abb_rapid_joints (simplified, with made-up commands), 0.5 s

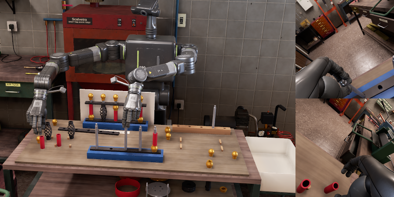R joints 82 56 -83 61 81 -47 6, 633 -465 988, 5 0 -100, 100 0 5, 48, tips 15 15 125, 23 78 125, 6 78 126, -10 41 66, -21 40 59. L joints 95 -2 -96 49 64 -60 63, 671 -63 1054, 9 -10 -99, -100 -2 -9, 1, tips 15 -37 125, 24 -54 126, 5 -53 125, -10 -43 56, -22 -42 51. Torso joints 344. Base. Camera 2189 118 1755, -93 -6 -35, -7 100 3
T_ROB_R: MoveAbsJ [81.7,55.6,-82.8,60.6,81.5,-47.2,6.4], v10, fine, tool0;
T_ROB_R: g_MoveTo 47.8;
T_ROB_R: Set_thumb [15.2,15.3,124.9];
T_ROB_R: Set_index [23.5,78.1,125.4];
T_ROB_R: Set_middle [6.4,78.0,125.6];
T_ROB_R: Set_ring [-9.8,40.7,65.5];
T_ROB_R: Set_little [-21.5,39.5,59.1];
T_ROB_L: MoveAbsJ [94.7,-1.6,-95.9,49.4,63.6,-59.6,63.4], v10, fine, tool0;
T_ROB_L: g_MoveTo 1.3;
T_ROB_L: Set_thumb [15.4,-37.3,124.6];
T_ROB_L: Set_index [24.1,-54.0,126.4];
T_ROB_L: Set_middle [5.4,-53.2,124.6];
T_ROB_L: Set_ring [-10.1,-43.4,55.8];
T_ROB_L: Set_little [-21.9,-41.6,51.1];
Set_torso [343.6];
Set_base [0.0,0.0,0.0];

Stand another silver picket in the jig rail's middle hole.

T_ROB_R: g_MoveTo 47.4;
T_ROB_R: Set_thumb [15.3,16.2,124.9];
T_ROB_R: Set_index [23.3,78.3,125.3];
T_ROB_R: Set_middle [6.4,78.1,125.5];
T_ROB_R: Set_ring [-9.8,40.8,65.3];
T_ROB_R: Set_little [-21.2,39.5,58.8];
T_ROB_L: MoveAbsJ [93.6,-1.9,-96.3,49.1,62.7,-58.7,64.1], v30, fine, tool0;
T_ROB_L: g_MoveTo 0.2;
T_ROB_L: Set_thumb [16.4,-50.3,120.6];
T_ROB_L: Set_index [21.6,-44.4,123.0];
T_ROB_L: Set_middle [5.4,-49.2,122.6];
T_ROB_L: Set_ring [-10.4,-43.0,55.8];
T_ROB_L: Set_little [-21.4,-41.2,51.4];
Set_base [0.0,-0.1,0.0];
